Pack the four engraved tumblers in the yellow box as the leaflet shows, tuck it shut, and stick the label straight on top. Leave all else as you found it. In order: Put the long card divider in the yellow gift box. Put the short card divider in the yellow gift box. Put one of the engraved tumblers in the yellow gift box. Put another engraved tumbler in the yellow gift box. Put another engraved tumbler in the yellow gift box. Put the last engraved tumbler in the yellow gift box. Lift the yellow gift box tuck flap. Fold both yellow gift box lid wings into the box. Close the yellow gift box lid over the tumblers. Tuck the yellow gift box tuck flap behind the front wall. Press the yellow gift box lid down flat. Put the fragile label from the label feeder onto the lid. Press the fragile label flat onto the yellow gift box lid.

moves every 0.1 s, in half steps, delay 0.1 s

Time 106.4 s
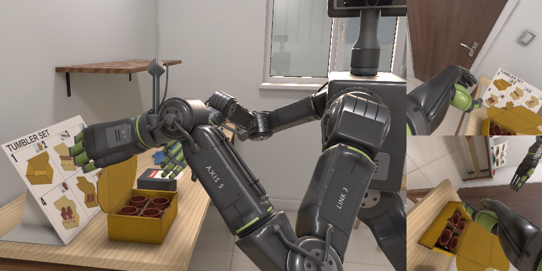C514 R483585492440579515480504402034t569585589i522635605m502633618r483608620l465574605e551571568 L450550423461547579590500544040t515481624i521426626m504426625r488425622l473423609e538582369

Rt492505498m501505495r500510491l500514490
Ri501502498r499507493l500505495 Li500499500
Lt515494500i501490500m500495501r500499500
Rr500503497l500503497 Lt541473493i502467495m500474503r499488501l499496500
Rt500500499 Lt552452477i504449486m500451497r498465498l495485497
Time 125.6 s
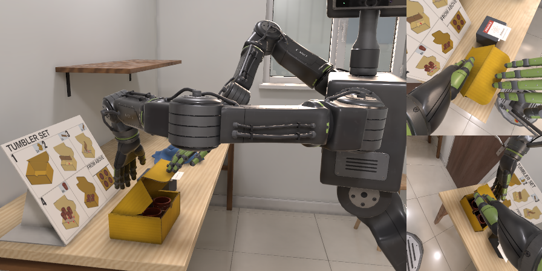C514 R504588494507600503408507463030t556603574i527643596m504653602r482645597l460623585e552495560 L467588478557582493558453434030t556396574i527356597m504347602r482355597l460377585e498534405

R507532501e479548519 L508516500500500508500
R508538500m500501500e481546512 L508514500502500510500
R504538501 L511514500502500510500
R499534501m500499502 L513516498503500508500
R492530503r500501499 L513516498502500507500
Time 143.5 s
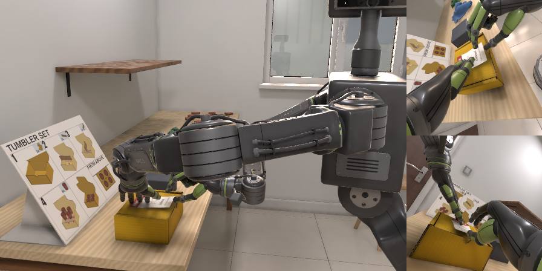C514 R481603491419558513445419521018t515529624i524561625m506561625r490541564l478540557e546578553 L461612467500600492512492401030t556396574i527358598m505345600r482356599l460377585e504542389

Rr500500502l500500501 Lm495513513
Rt500502500r500499501 Lr500500499
Rl501500501 Lm495514513
Lm495514514r500499500
hold
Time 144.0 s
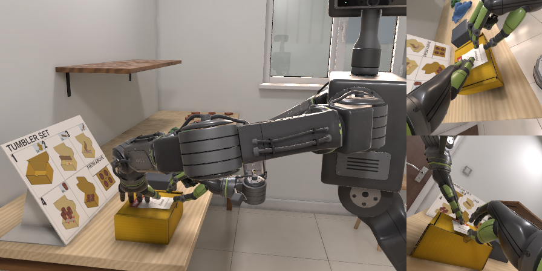C514 R481603491419558513445419521014t515532624i524561625m506561625r490540566l479539559e547578553 L461612468500600492512493401030t556396574i527357597m505345600r482356598l460377585e503542389

Lm495515514r500499500
Lm495515515
R514502505503498500500e510510510 L503512494m494516515
R536510512508492500500e529526527 L504512496r500500499
R547528520511490500500e548540539 L506510497r500499499
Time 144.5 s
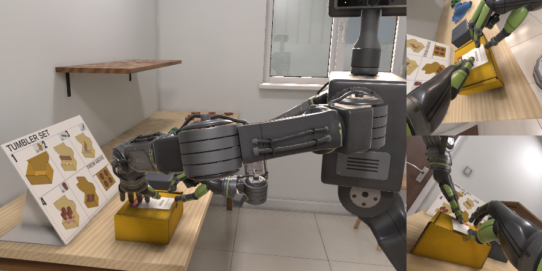C514 R483604491419558513445419519014t515532624i524561625m506561625r490540566l479540559e548579554 L461612468500600493511493401030t556396574i527357597m505345600r482355598l460377585e503542389

R549548529514490500500e549534541 L506510497489496498500m495516515r501500500
R535558527511490500500e535520530 L513512495
R512556522e519514515 L524512492r500501500
R492542514e509510503 L532514489m499515514r500501500
R483524506e501504496 L538512486
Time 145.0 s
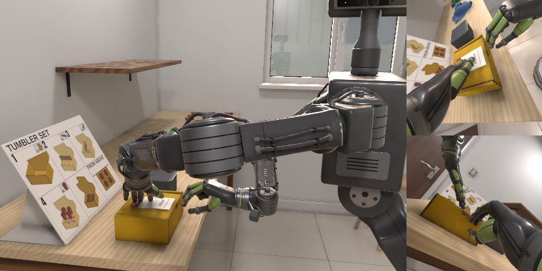C514 R491617498419557512443418508014t515532624i524561625m506561625r490540566l479540559e558586562 L464611468499600492513492401030t556396574i527357597m497347602r482355598l460377585e504541388

R486510503 L543512486m506515514
L545512487m508514514r500501501
L544514491m509514514
Rm500503501 L542514490m510513513
L545514490m512513513
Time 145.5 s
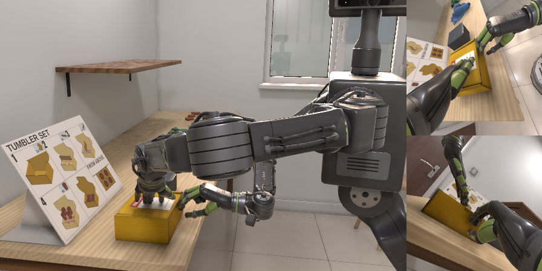C514 R489619498418557511444418508013t515532624i524561625m506559624r490540566l479540559e558587561 L472611466499600492515493401029t556396574i527357597m495348602r482357598l460377585e507539383

L545514490m512513513r500498499
Rm500504501 L544512491m512513513
Rm500504502 L541512492m512513512
R509494505m501505502 L532502495m509513512e496488504
R530482512 L521482501m510512511r500500499
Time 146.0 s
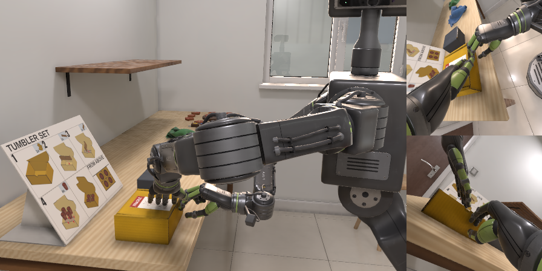C514 R489619498418557511444418508014t515532624i524561625m506560625r490540566l479540559e558587561 L481611465500600492515492401029t556396574i527357597m502348604r482355597l460377585e509539379

R543462527m500502501 L510462501
R544442549m500498499e516472562 L501446496m505509508r501500500
R536428567e518454574 L489438476m499498498
R528426573m500498499e527448577 L477444448m495491492
R520434563e529452566 L468452432499500499500m494490490
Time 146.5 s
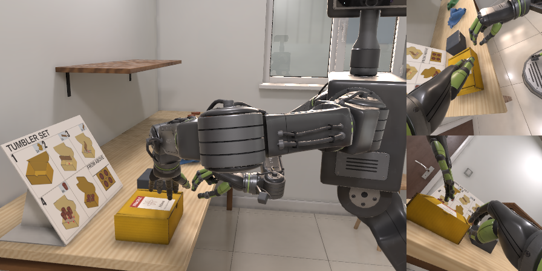C514 R499606510419557511443418508015t515532624i524561625m507562625r490540566l479540559e562581574 L481600461501599488513488402024t556396574i527357597m510359614r483355597l460377585e511534377

R514450549e526460549 L466456425m496491491
R510468531 L468456426m498494494
R505484515 L466454428
L472462436
L479470453
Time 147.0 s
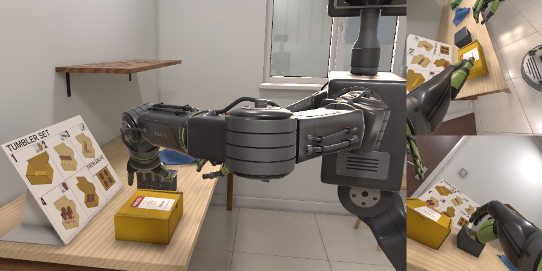C514 R501597519419557511443418508014t515532624i524561625m507562625r490540566l479540559e568572585 L471588441501599488513488402030t556396574i527357597m505346602r483355597l460377585e519533367

L489480471
hold
hold
hold
L501498501
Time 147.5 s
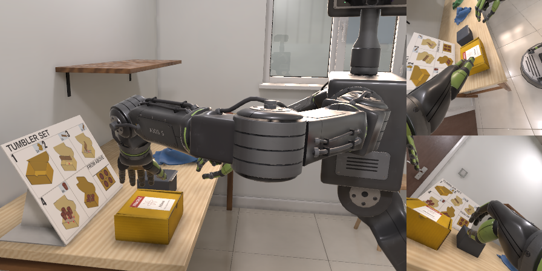C514 R501597519419557512443418508014t515532624i524561625m507562625r490540566l479540559e568572585 L469585435501599488513488402030t556396574i527357597m504346602r483355597l460377585e522532365

hold
hold
hold
hold
hold
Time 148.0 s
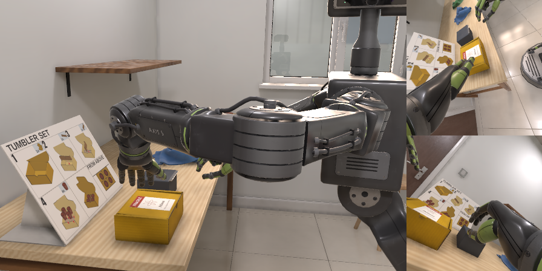C514 R501597519419557512443418508014t515532624i524561625m507562625r490540566l479540559e568572585 L469585435502599488513488402030t556396574i527357597m504346602r483355597l460377585e521532365

hold
hold
hold
hold
hold
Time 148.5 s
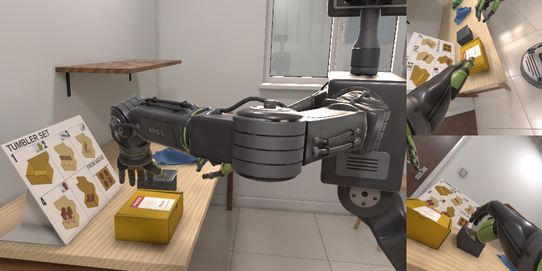C514 R501597519419557512443418508014t515532624i524561625m507562625r490540566l479540559e568572585 L469585435502599488513488402030t556396574i527357597m504346602r483355597l460377585e521532365

done
